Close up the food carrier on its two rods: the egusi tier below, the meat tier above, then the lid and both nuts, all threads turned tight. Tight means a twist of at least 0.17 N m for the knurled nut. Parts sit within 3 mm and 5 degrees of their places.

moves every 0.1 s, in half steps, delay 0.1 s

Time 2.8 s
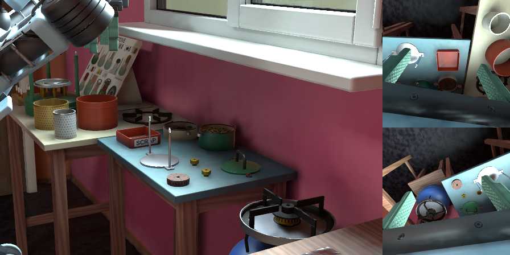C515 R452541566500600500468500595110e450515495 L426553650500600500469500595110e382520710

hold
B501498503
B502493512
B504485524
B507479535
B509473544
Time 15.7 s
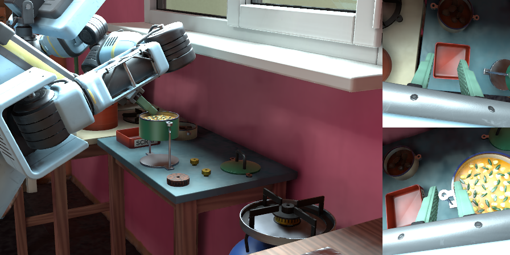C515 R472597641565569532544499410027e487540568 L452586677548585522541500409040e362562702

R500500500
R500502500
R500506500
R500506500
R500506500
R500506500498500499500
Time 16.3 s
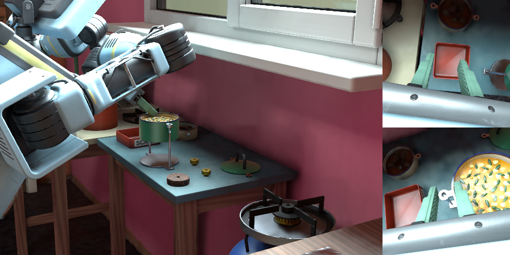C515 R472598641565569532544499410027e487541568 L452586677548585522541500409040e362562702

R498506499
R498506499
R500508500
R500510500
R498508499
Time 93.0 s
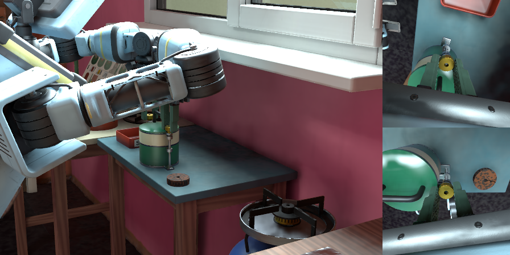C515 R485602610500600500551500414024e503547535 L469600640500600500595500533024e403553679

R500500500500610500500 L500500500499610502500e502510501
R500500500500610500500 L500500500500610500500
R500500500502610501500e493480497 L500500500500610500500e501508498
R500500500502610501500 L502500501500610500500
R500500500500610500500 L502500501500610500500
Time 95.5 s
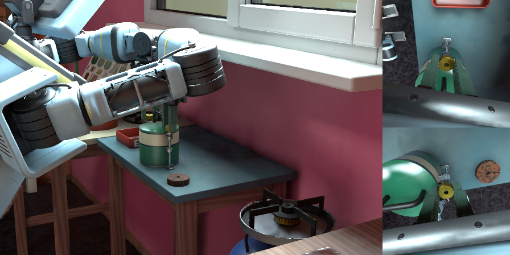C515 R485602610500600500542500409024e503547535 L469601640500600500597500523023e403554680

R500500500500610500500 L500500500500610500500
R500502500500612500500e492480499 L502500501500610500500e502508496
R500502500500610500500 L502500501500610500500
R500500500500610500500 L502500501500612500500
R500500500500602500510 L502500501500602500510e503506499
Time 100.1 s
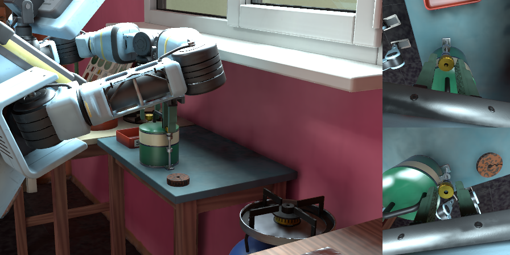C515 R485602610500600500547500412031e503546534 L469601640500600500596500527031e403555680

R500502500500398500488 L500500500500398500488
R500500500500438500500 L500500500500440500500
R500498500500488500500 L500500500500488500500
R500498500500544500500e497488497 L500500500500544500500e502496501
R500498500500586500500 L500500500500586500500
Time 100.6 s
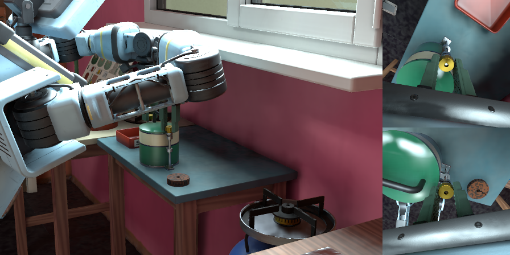C515 R485602610500600500580500440024e504549535 L469601640500600500575500566024e403552679

R500498500500604500500 L500500500500604500500
R500500500502600501500 L500500500500600500500
R500498500502564501500e496486498 L500500500500564500500e501504503
R500498500500524500500
L500500500500504500500
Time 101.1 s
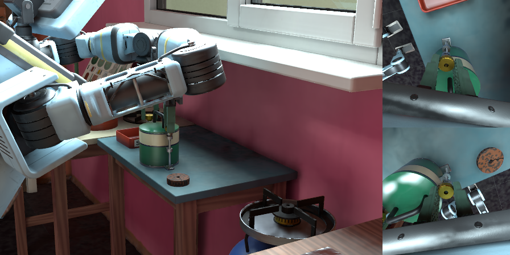C515 R485602610500600500526500403024e503546534 L469601640500600500600500505024e403555680

hold
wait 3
R501500498500520500490 L500500500500520500490
R501500498500540500500 L500500500500540500500
R501500498500548500500 L500500500500548500500
R500500500500548500500 L500500500500550500500
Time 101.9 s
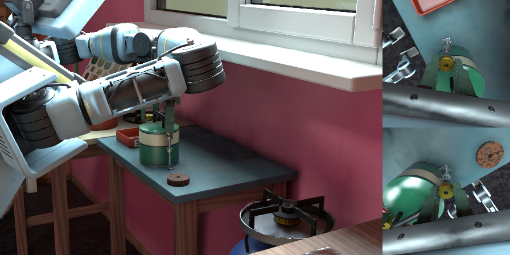C515 R485602610500600500511500401023e503545534 L469601640500600500599500490023e403555680

R500500500499548502500 L500500500500550500500e503502499
R501500498499546502500 L502500501500546500500
R501500498500536500500e496488498 L503500499500534500500
R500500500500500500500 L500500500500500500500
hold
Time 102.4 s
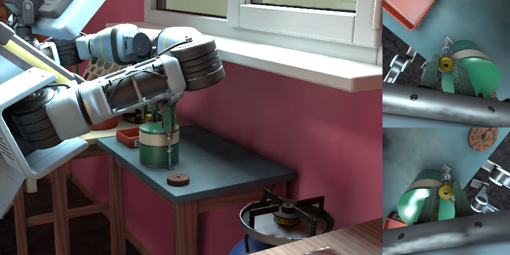C515 R485602610500600500471500404023e502543534 L469601640500600500587500450023e403556680

hold
hold
hold
R500500500500500500500 L498500499500502500500
R500500500500510500500 L498500499500514500500
R500500500500520500500 L498500499500526500500
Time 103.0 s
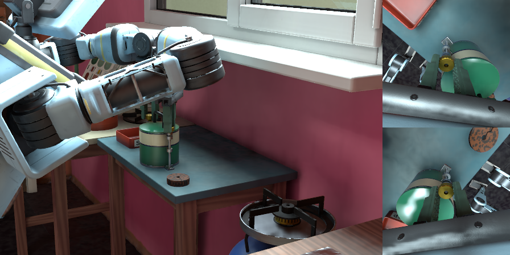C515 R485602610500600500475500403023e502543535 L469601640500600500588500453023e403556680

R500500500500526500500 L498500499500532500500
R500500500500526500500 L498500499499534502500
R500500500500528500500 L500500500499536502500
R500500500500526500500 L500500500500534500500
R500500500500516500500 L500500500500522500500
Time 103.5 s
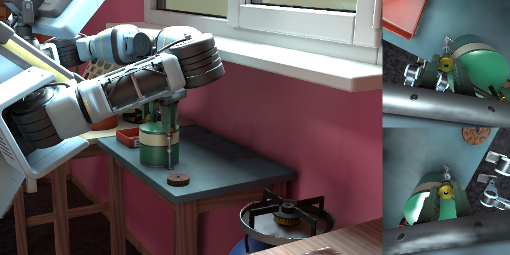C515 R485602610500600500452500412023e502542535 L469601640500600500569500427023e404558680

hold
R500500500500504500500
hold
R500500500500502500513 L500500500500502500513
hold
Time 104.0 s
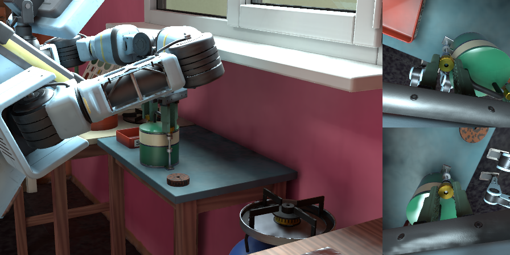C515 R485602610500600499450500413023e502542535 L469601640500600500566500425024e404558680

hold
hold
R500498500 L498498499
R500484500 L498482499
R498468495 L489468499
R490456474 L458468496e474476519
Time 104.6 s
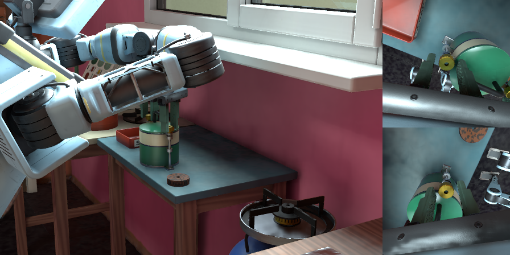C515 R485601610500600499450500414036e502542535 L469599640500600500566500425036e404557680

R482450448e502492452 L427472495
R477452435e506502443 L424464507
R480458434e504502443 L439452518
R484472449e500498456 L461456522
R489482466e498494471 L480466520e477476507
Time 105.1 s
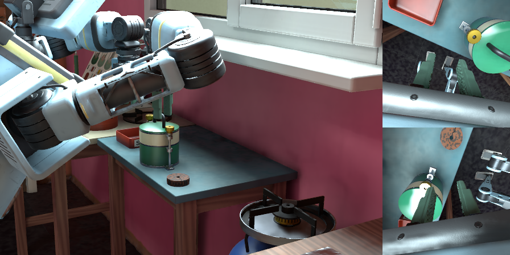C515 R481588597500600500450500414036e502540523 L453589641501600500566500425036e393551687

R494490484 L494482513
hold
hold
hold
hold
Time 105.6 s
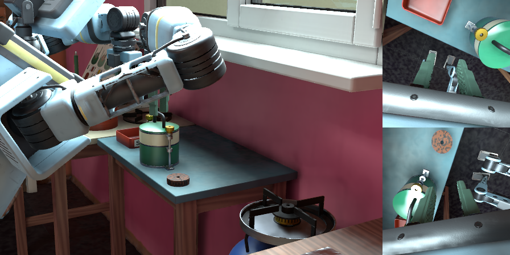C515 R479586592500600500450500414036e502539519 L451585644500600500566500425036e390548688

hold
hold
hold
hold
hold
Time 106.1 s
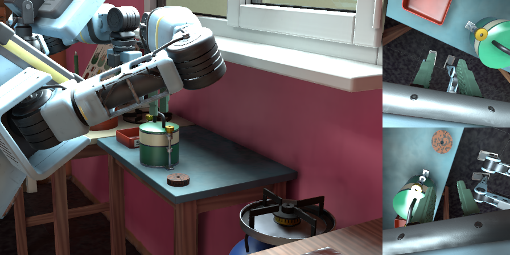C515 R479586592500600499450500414036e502539519 L451585644500600500566500425036e390548688

hold
hold
hold
hold
hold
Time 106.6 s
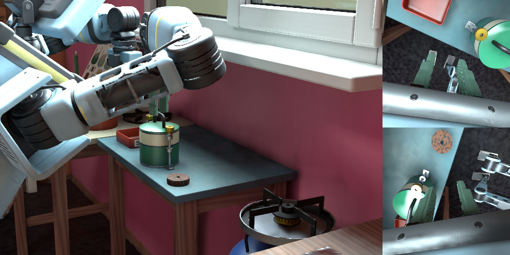C515 R479586592500600499450500414036e502539519 L451585644500600500566500425036e390548688

done
